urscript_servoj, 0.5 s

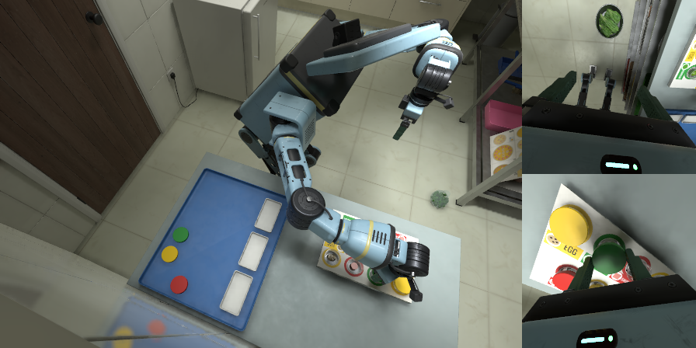R joints -49 124 77 68 97 -87 42, 589 -483 73, -1 0 -100, -52 -86 0, 57. L joints 145 9 -85 92 114 -98 85, 431 -23 254, 0 0 -100, 0 -100 0, 110. Torso joints 339. Base. Camera 338 -831 1009, -27 43 -86, 85 52 0
servoj([-0.8615, 2.1618, 1.3353, 1.1846, 1.6932, -1.5136, 0.7326]) # right
rq_move(123) # right
servoj([2.5380, 0.1626, -1.4761, 1.6035, 1.9881, -1.7094, 1.4904]) # left
rq_move(0) # left
set_torso([0.339])
set_base([0.000, 0.000, 0.0000])

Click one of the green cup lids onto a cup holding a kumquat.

servoj([-0.9124, 2.2731, 1.3337, 0.9369, 1.7925, -1.6108, 0.5953]) # right
rq_move(144) # right
set_base([0.000, 0.000, 0.0001])
